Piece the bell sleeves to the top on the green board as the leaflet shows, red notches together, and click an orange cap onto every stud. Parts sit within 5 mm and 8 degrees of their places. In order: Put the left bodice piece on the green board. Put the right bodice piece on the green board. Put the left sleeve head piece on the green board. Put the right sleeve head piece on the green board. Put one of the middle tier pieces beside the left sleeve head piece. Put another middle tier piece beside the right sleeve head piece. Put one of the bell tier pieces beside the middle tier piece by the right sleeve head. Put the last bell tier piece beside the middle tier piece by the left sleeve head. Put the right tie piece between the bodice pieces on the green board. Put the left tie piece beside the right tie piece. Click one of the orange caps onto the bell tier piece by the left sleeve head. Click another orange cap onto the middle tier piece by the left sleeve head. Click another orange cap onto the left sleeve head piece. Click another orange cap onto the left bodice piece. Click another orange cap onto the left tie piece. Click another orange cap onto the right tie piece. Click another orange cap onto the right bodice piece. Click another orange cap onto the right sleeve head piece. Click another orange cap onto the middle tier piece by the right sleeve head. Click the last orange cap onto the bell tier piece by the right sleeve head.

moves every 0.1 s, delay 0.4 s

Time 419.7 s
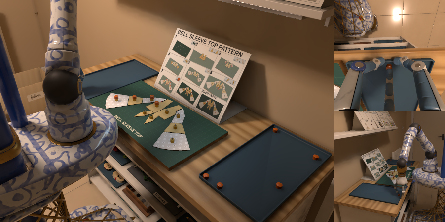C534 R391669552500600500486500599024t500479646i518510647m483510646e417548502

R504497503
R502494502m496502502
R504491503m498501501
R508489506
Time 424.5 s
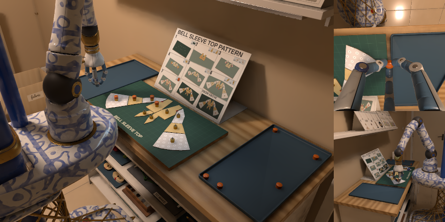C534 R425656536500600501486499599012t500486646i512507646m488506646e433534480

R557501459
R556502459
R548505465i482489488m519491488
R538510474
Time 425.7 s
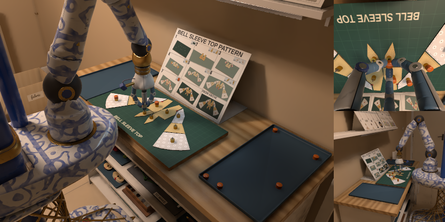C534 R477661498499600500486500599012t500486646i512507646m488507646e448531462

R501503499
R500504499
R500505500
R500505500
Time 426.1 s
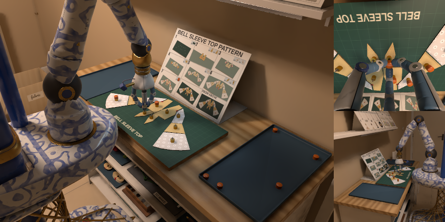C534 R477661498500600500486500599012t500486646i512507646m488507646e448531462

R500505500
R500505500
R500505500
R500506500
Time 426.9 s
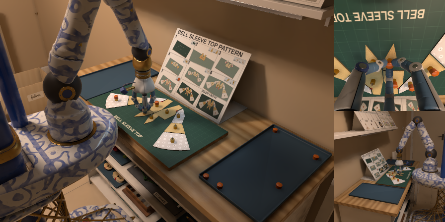C534 R477665498500600500486500599011t500486646i513507645m488507645e451533464

R500501499
R500498499
R500496500
R500494500
R500495500
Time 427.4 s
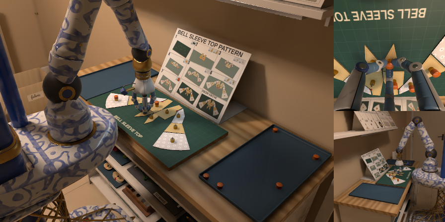C534 R477666498500600500486500599011t500487646i513507645m489507645e452533464

hold
hold
R500497500t500507496i490494494m510495495
R500498500t500500499i499500500m500499500
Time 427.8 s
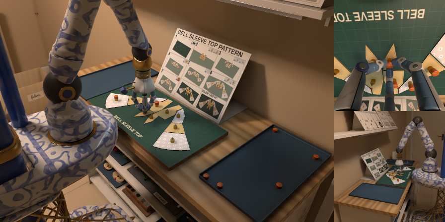C534 R477665498500600500486500599012t500486646i513507646m489507646e451533464

Rt500499500i501500500m499500500
R500496500t500499500i501501500m499501500
R500493500t500498500i501501499m499501499
R499489499t500498499i502501499m498502499
R499483499t500494500i504502500m495503500
R501480497i504502501m495503501
R507485489500499500500t500496501i503502501m496502501
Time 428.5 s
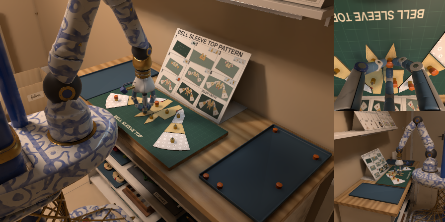C534 R477664498500600500486500599016t500484646i515508647m487508646e450532463

R514494477
R524499462499497500500
R532500450499496500500m499500500
R536499442499496500500
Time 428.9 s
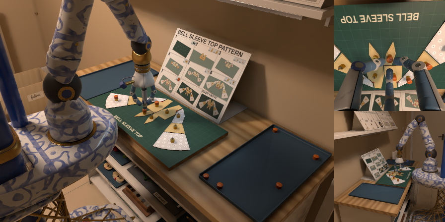C534 R478657497500600500486500599026t500479646i519510646m483511646e445529458

R537499441500496500500
R538500440499496500500
R537500440499496500500
R538500439499496499500
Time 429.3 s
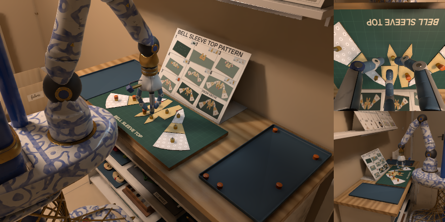C534 R486656483500600500482500598028t500478647i519511647m481511646e446529454

R538500438499496499500
R538500438499496499500
R538500439499495500500
R537501440499495500500
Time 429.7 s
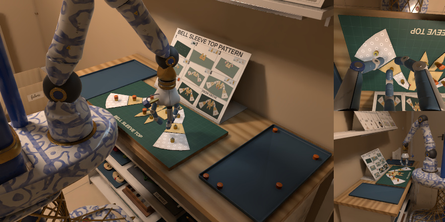C534 R502656459499600501477499597028t500478647i519511647m481511646e452530446

R535503444499496499500
R528508455499497499500
R520512469
R512511484499499499500
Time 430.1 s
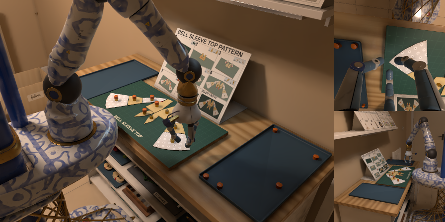C534 R517656434499600501471499596028t500478647i519511647m481511646e460535436

R505507493
R501503499
hold
hold
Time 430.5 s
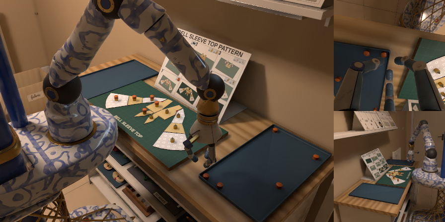C534 R529660414499600501466499594028t500478647i519511647m481511646e470543425

R500500500
R499500499
R497502496
R495504493
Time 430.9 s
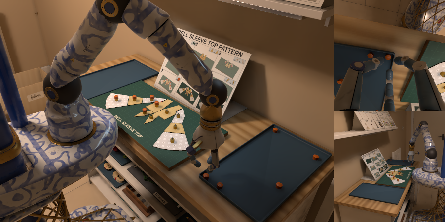C534 R530661413500600500466500594028t500478647i519511647m481511646e471543425

R493508491
R493512490
R496514493
R498514496
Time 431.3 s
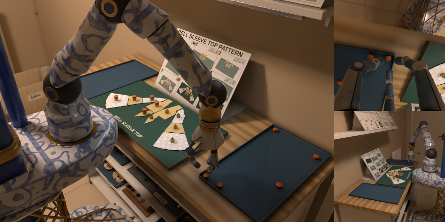C534 R529662412500600500466500594028t500478647i519511647m481511646e470543425

R499510499
R500506500
R503503501
R507501502
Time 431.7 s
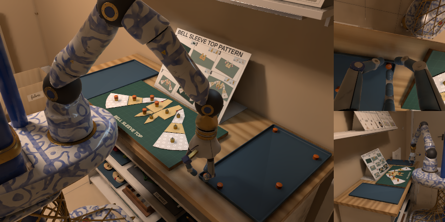C534 R527667409500600500466500594028t500478647i519511647m481511646e472545422

R509500502
R509500503m498500501
R508500503
R508500502
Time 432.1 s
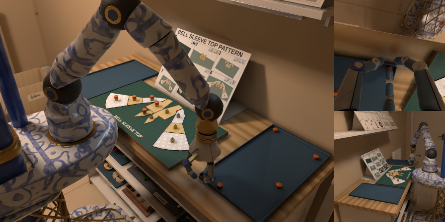C534 R528669409500600500466500594028t500478647i519511647m482511646e474547422

R509500502m498501501
R509500502
R505498502
R502494502m497501501
